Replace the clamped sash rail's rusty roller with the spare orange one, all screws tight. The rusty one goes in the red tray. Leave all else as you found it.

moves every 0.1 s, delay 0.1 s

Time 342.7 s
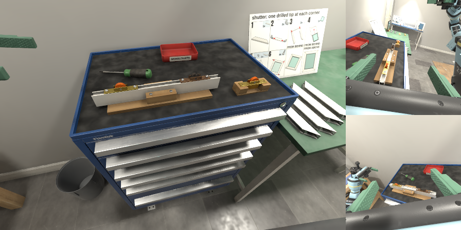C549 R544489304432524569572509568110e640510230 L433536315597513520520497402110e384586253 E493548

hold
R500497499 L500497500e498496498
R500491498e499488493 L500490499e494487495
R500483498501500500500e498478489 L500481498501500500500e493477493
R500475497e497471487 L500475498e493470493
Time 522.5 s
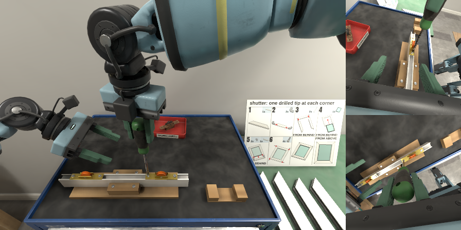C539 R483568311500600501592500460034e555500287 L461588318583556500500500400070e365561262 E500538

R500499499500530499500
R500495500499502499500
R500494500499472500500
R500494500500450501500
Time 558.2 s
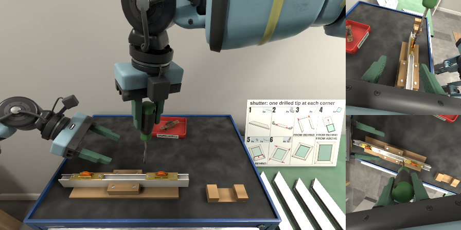C539 R489558314477597501580518557033e575506290 L461588318583556500500500400066e365561261 E500538

R514500508505483518500 L511472507500501492500
R514502508506484518500 L515463510500501490500
R514503509507485519500 L518458512500501489500
R513505508508485519500 L522460511500500489500
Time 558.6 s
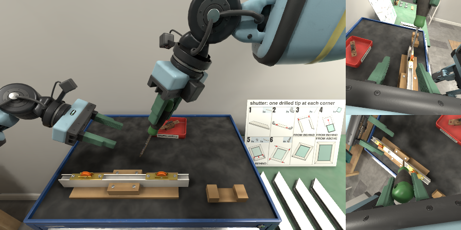C539 R495558317455589501560529574033e590514291 L466575322589546499499500400056e367561265 E500538

R512506508509485518500 L525467509500500490500
R511507508510486518500 L530481506500500493500e514499519
R510508509511487518500 L532496503500500497500e514499518
R509510509512488518500 L527502501
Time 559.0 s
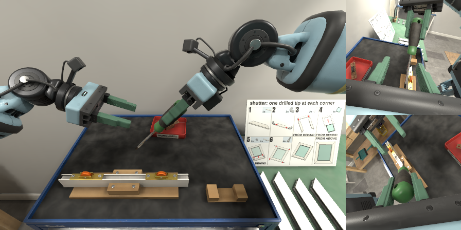C539 R500561321432573501533530589033e606530290 L478564325594535499498500400056e372561273 E500538

R507511508513489519500 L520504500
R505511508514490519500 L511502500
R505512508515491518500 L503501499
R503511506515491515500
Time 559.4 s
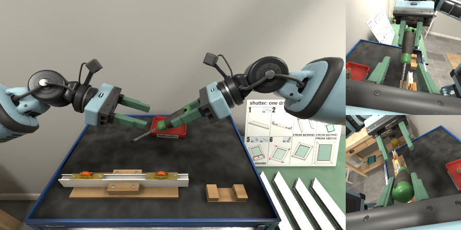C539 R503566324414551502512516598033e616548287 L485565325594535499498500400056e376561278 E500538

R501508504514492511500
R500504502509496506500
R500502501
R500500500
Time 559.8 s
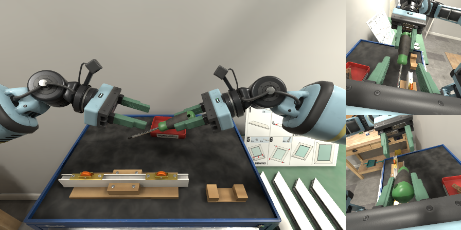C539 R504569326408539502502500600033e618560284 L485565325594535499499500400056e376561278 E500538

hold
L501501500501500500492
L505503500504498500500
L510505500508496500500
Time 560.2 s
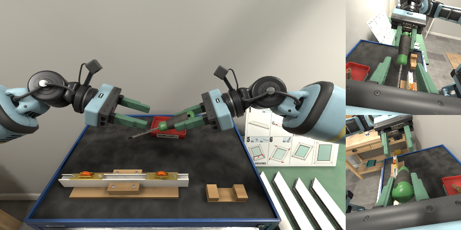C539 R504569326408539502502501600033e618560284 L486565325594534500499502400048e376561278 E500538

L513507500511495500500
L514508499513494500500
L514508499514493500500
L514507499513494499500
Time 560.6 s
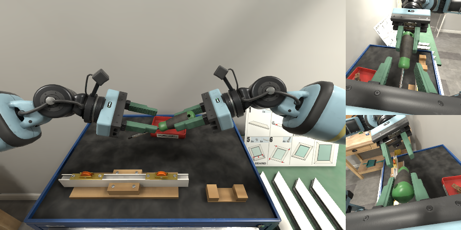C539 R504569326408539502502501600033e618560284 L491568325593533513507519402048e376561278 E500538

L514506500510496499500
L514506501506497500500e505492507
L511504501e506492507
L508503501
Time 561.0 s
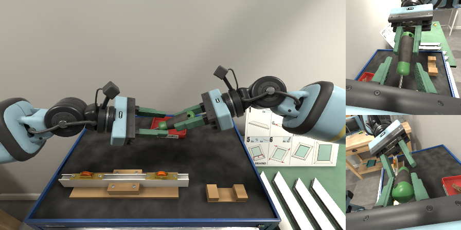C539 R504569326408539502502501600033e618560284 L497571325592530523513531406048e377559279 E500538

L504502502
hold
hold
L500500499500500500460
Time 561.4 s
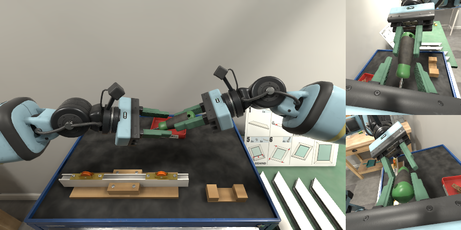C539 R504569326408539502502501600033e618560284 L499572326592530523513531406048e379558281 E500538

L500500499500500500460
L500500500500500500460
hold
R500500499500499500500
hold
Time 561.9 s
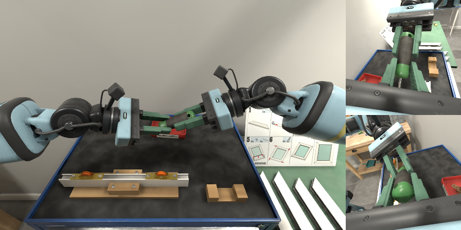C539 R504569326408539502502500600033e618560284 L499572325592530523513531406027e379558281 E500538

R500500499
hold
hold
R500500499500499500523
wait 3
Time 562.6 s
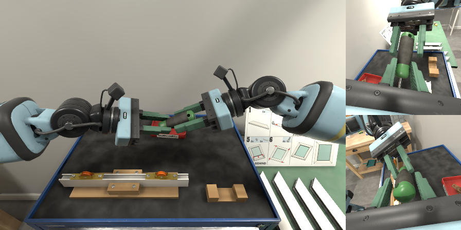C539 R504569326408539501502500600055e618561284 L499572326592530523514531406027e379558281 E500538

R507497500
R519492500e512495490
R531487500e518494484
R538484500e521495480
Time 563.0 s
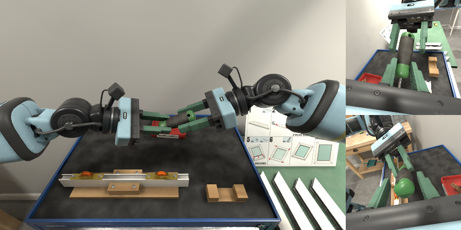C539 R508567326408539501501500600056e621560282 L499572326592530523513531406027e379558281 E500538

R541486500500503499540
R543488500499508497540
R541492500498513495540
R538496500497515493537
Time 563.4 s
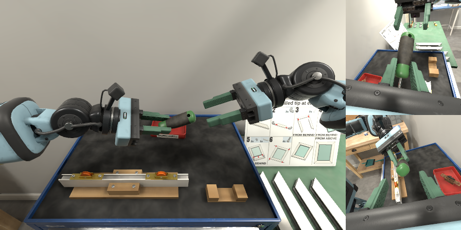C539 R525561326409541506507501600073e631557272 L499572325592530523513531406027e379558281 E500538

R536498501497516493500
R536498501498517493500
R536498500498517492500
R536498500497517492500
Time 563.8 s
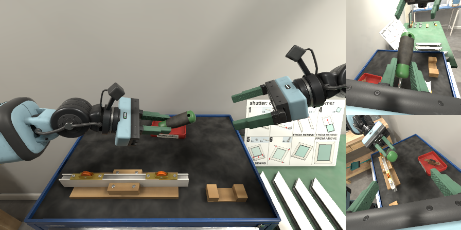C539 R542560326418550526532503595110e639551258 L499572325592530523513531406027e379558281 E500538

R536498500497517493500
R537498500497517493500
R533498500498515493500
R526499500498511495500
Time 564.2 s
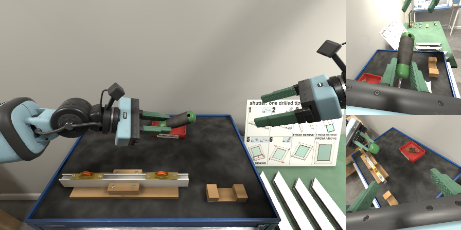C539 R558559326433560543555502583110e644548247 L499572326592530523513531406027e379558281 E500538

R517499500499508497500
R507500500
hold
hold
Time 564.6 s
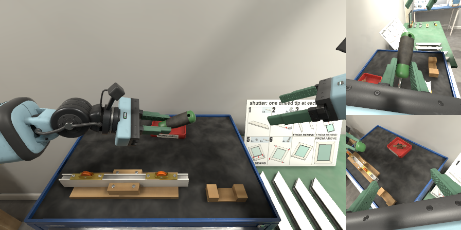C539 R566558326442564550565500576110e645548242 L499572326592530523513531406027e379558281 E500538

R500500500
L492505503499502502500
L480514507497505505500
L468521511495508507500
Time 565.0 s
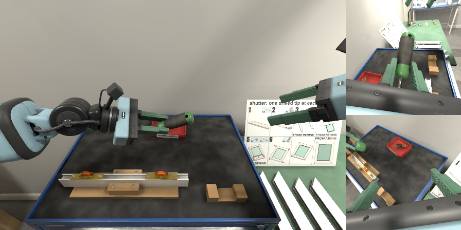C539 R566558326442564550565500576110e645548242 L496573327592533521511530405027e378559281 E500538

L461525514494510508500
L458527515494511509500
L458528514494511510500
L457528514493511510500
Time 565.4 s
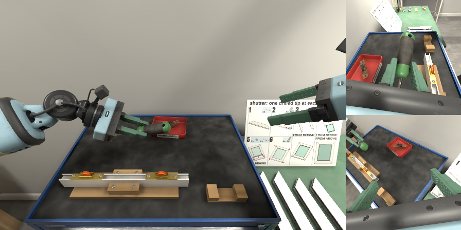C539 R566558326442564550565500576110e645548242 L480584333589545504493522403027e377565277 E500538

L457528515493511510500
L457528515494511510500
L456528515494510511500
L458529515494510511500
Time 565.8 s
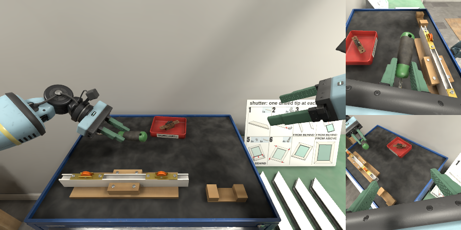C539 R566558326442564550565500576110e645548242 L461596339581556485474511404027e379567280 E500538

L462530515494509510500
L472531513495507507500e520501517
L485532511498504504500
L495529507
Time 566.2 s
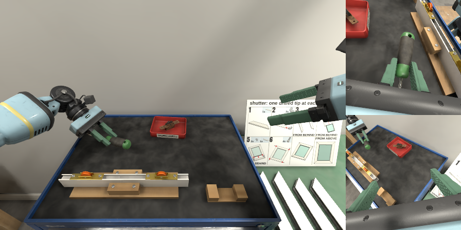C539 R566558326442564550565500576110e645548242 L446611345572563471462501408027e389568288 E500538

L499524504500500502500
L500517502
L500511501
L500506500
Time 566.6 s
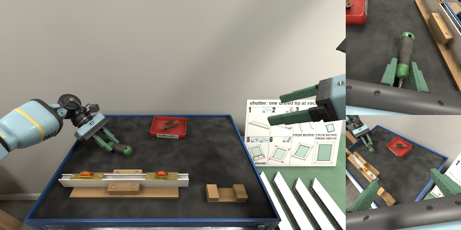C539 R566558326442564550565500576110e645548242 L446619347571564471462500408027e391571289 E500538

L500503500
hold
hold
L500501501
L501500501500500500528
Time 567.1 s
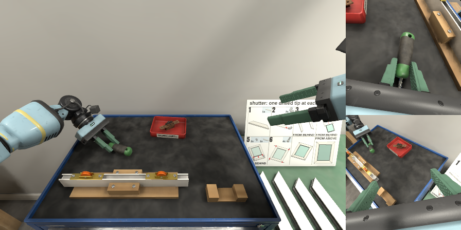C539 R566558326442564550565500576110e645548242 L446619347571564471462500408027e392572289 E500538

hold
hold
hold
L499498500
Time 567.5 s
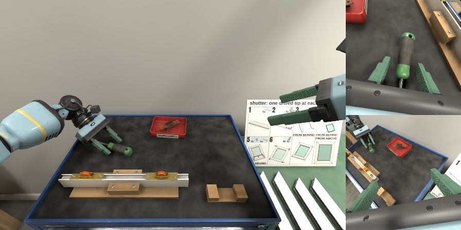C539 R566558326442564550565500576110e645548242 L446619347571564471462500408055e392572289 E500538

L495491501
L490482504
L488474505500498500500
L489470504500496500500
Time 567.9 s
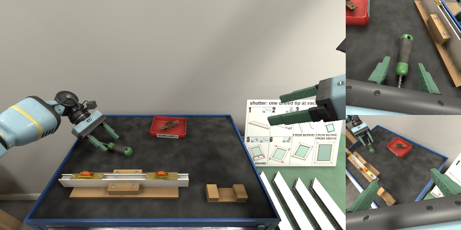C539 R566558326442564550565500576110e645548242 L443614348571564471462500407055e391570289 E500538

L496471501500491500500
L504473499500485500540
L510478497500482500540
L512482496501481500540
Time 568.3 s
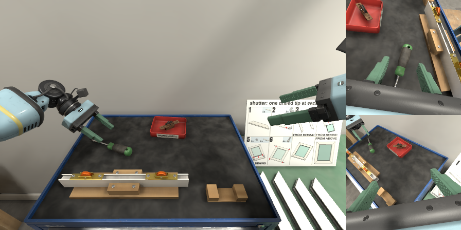C539 R566558326442564550565500576110e645548242 L443602348575564483478500402066e384565285 E500538

L513484496501481500537e478490479
L513484496500482499500
L512484496500482499500
L512485495500482500500
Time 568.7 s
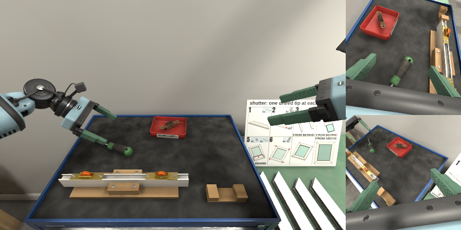C539 R566558326441564550565500576110e645548242 L449595346576564505507500400110e374561276 E500538

L512484495501482500500
L512484495501482500500
L511484495500482500500
L511484496500482499500
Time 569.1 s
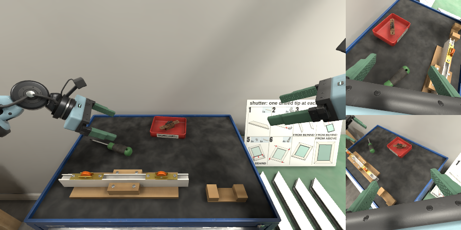C539 R566558326442564550565500576110e645548242 L454588344572565526534500406110e369557269 E500538

L511484496500482499500
L510484495500482500500
L509486496501485500500
L507490497501489499500e500491500
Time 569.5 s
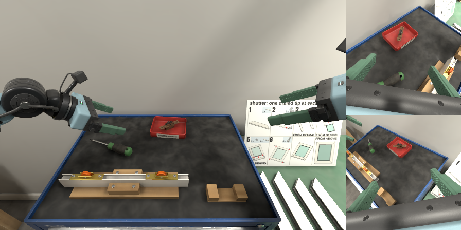C539 R566558326442564550565500576110e645548242 L459581341563564544557500418110e367552267 E500538

L504495498500494499500
hold
hold
hold
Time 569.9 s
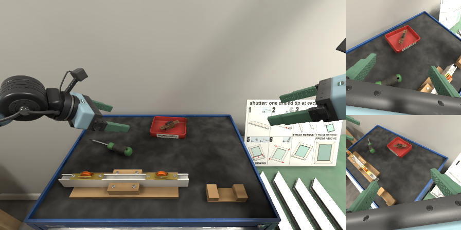C539 R566558326442564550565500576110e645548242 L460579341560564549563500422110e367550267 E500538

hold
hold
hold
hold
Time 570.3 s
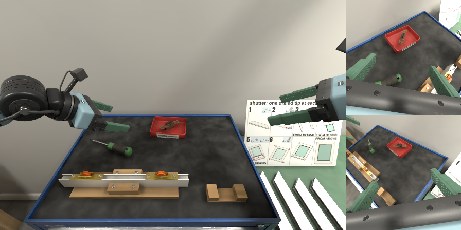C539 R566558326442564550565500576110e645548242 L460579341560564549563500422110e367550267 E500538

hold
hold
hold
hold
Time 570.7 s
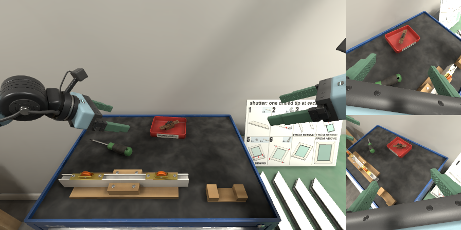C539 R566558326442564550565500576110e645548242 L460579341560564549563500422110e367550267 E500538

done
